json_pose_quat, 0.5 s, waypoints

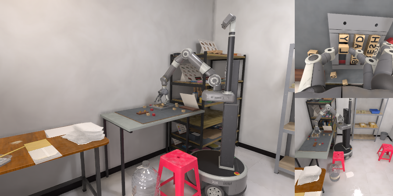R 621 -100 84, 5 -2 -100, 91 -42 6, 28, tips 0 -28 176, 30 110 168, 0 24 178, -30 109 169. Base. Camera 27 1887 491, 37 -91 -17, -93 -37 -1
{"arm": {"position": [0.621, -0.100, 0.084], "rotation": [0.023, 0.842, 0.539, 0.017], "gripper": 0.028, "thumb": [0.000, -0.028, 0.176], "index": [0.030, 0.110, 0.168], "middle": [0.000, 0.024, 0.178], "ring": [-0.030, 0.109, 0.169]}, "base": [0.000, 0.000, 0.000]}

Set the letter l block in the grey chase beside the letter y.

{"arm": {"position": [0.622, -0.099, 0.074], "rotation": [0.023, 0.842, 0.538, 0.016], "gripper": 0.014, "thumb": [0.000, -0.024, 0.175], "index": [0.030, 0.109, 0.169], "middle": [0.000, 0.019, 0.176], "ring": [-0.030, 0.110, 0.168]}}
